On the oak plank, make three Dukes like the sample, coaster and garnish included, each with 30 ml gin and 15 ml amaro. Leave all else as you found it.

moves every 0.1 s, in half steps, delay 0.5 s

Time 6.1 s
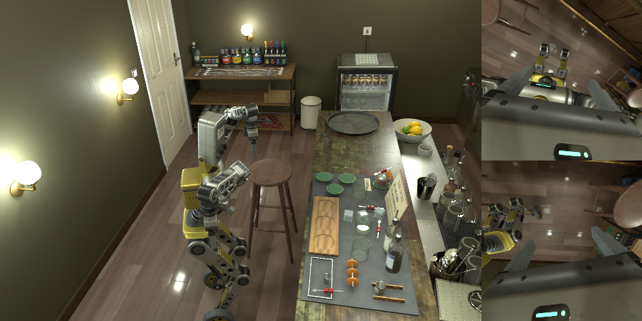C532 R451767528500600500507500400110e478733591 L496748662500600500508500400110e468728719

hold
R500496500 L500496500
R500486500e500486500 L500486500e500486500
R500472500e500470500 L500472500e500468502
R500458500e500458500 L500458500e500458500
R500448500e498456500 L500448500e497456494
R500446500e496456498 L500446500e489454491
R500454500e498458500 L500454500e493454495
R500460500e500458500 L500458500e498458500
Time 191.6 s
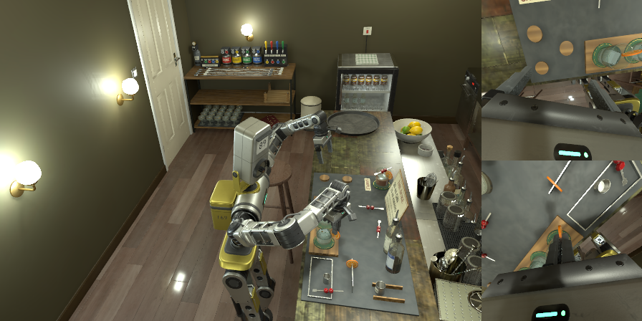C532 R573774534500600500422500438004e523722482 L587763655518598488446500416110e533748703

hold
hold
R500518500
R500536502
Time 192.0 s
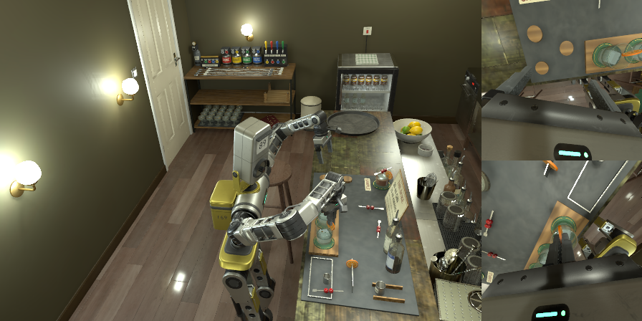C532 R571772543500600500413500450004e525719488 L587763655518598488446500416110e533748703

R502542500e506508499
R502538500
R500530500
R498524500
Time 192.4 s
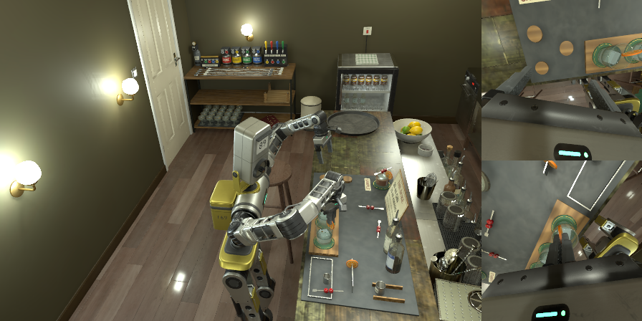C532 R571771544500600500413500451004e525719488 L587763655518598488446500416110e533748703

R500514500
R500506500
R500502500
R500502500500500500518
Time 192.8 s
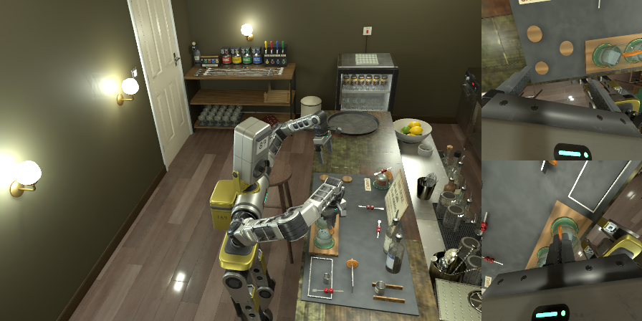C532 R571779544500600500413500451004e526721487 L587763655518598488446500416110e533748703

hold
hold
hold
hold
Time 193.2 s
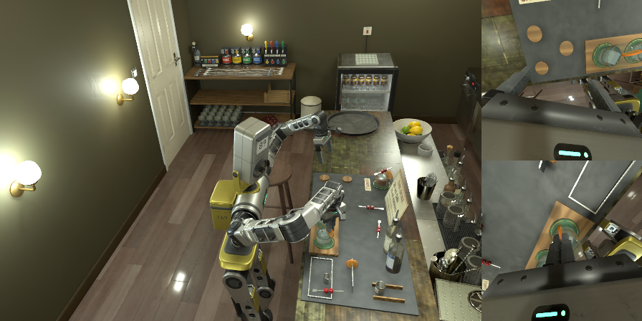C532 R571783544500600500413500451004e527722487 L587763655518598488446500416110e533748703

hold
hold
R500474500
R502450496500498500500
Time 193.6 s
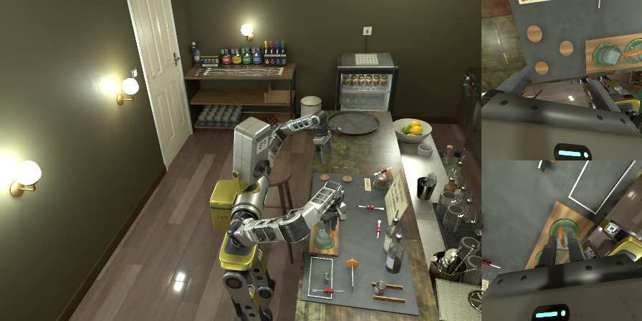C532 R571783544500600500413500451022e527722487 L587763655518598488446500416110e533748703

R510454483500486500500
R518474466498474500514
R524496454500466500500
R524512452500464500519
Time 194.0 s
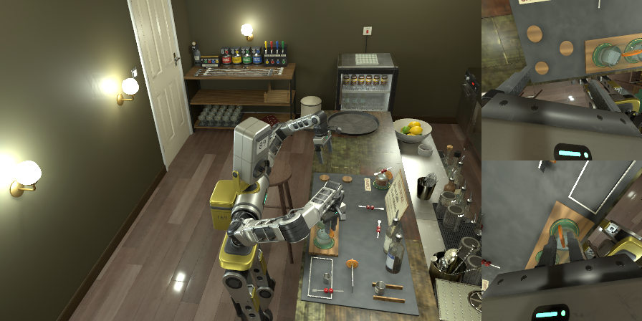C532 R571783544500600500413500451022e527722487 L587763655518598488446500416110e533748703

R524520454500464500500e500520482
R526520455500464500514
R526518455500464500500
R526518453498464500500
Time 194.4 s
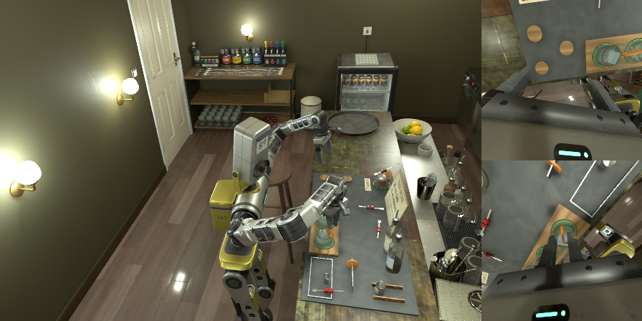C532 R573775540500600500418500443029e525721486 L587763655518598488446500416110e533748703

R524518452498464500500
R524520454500464500500
R523518456500464500500
R523518458500468500500
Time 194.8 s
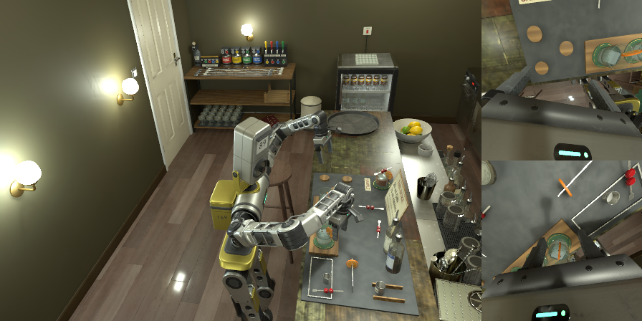C532 R578778530500600500436500423062e525726482 L587763655518598488446500416110e533748703

R518512470500476500500
R510508481500484500500
R505504491
R502502496500496500500
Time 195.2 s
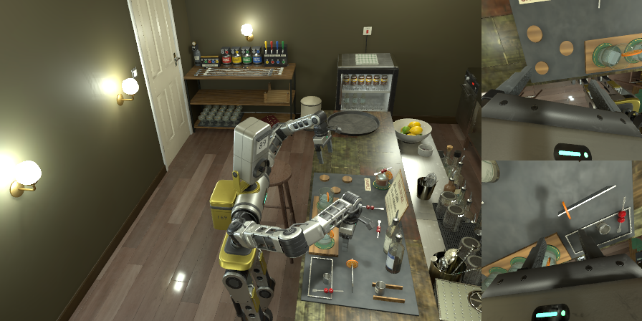C532 R584782520500600500459500409062e526731478 L587763655518598488446500416110e533748703

hold
hold
R500522500498500498464e498500498
R500544500e500510496
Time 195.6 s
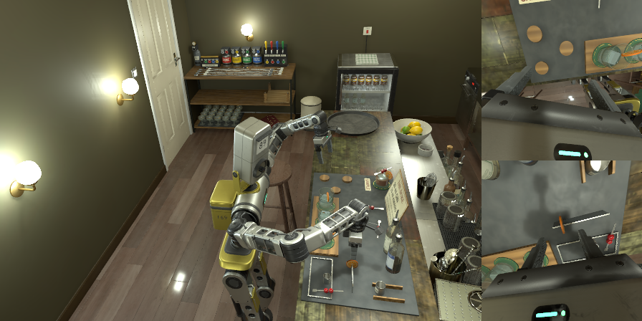C532 R588785514499600500477500403062e526735477 L587763655518598488446500416110e533748703

R500554500e503518494
R502550500500498500500e505520495
R500538500e504514497
R500524500
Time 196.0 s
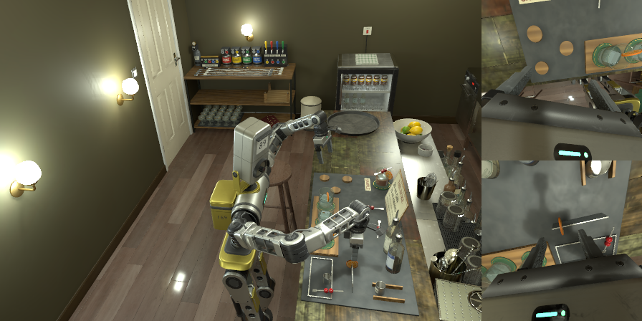C532 R588785513499600500479500402062e526735477 L587763655518598488446500416110e533748703

R500514500
hold
R500502500
R500500500500500500487
